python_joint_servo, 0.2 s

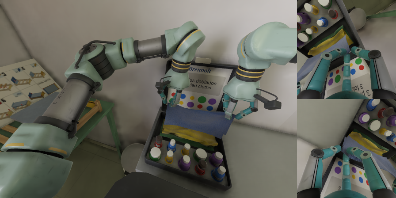R joints 119 28 -102 95 150 -115 12, 495 -148 185, 3 -9 -100, 0 100 -9, 12, tips 0 -24 147, 8 4 147, -8 3 147. L joints 107 18 -84 90 -126 133 115, 494 71 185, 3 9 -100, 0 100 9, 11, tips 0 22 146, 8 -4 146, -8 -3 147. Torso joints 248. Base. Head 20 36. Camera 108 29 479, 76 28 -59, 34 -94 0
right.servo_j([2.078, 0.495, -1.788, 1.662, 2.610, -2.005, 0.208])
right.gripper.move(0.012)
right.move_thumb(0.000, -0.024, 0.147)
right.move_index(0.008, 0.004, 0.147)
right.move_middle(-0.008, 0.003, 0.147)
left.servo_j([1.874, 0.320, -1.473, 1.573, -2.192, 2.319, 1.999])
left.gripper.move(0.011)
left.move_thumb(0.000, 0.022, 0.146)
left.move_index(0.008, -0.004, 0.146)
left.move_middle(-0.008, -0.003, 0.147)
torso.move(0.248)
base.move(0.000, 0.000, 0.000)
head.move(0.349, 0.629)

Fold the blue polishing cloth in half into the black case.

right.servo_j([2.066, 0.485, -1.782, 1.636, 2.596, -2.005, 0.195])
right.gripper.move(0.008)
right.move_thumb(0.000, -0.025, 0.147)
right.move_index(0.006, 0.003, 0.146)
right.move_middle(-0.005, 0.004, 0.146)
left.servo_j([1.876, 0.318, -1.485, 1.549, -2.199, 2.310, 1.980])
left.gripper.move(0.007)
left.move_index(0.005, -0.003, 0.145)
left.move_middle(-0.005, -0.003, 0.145)
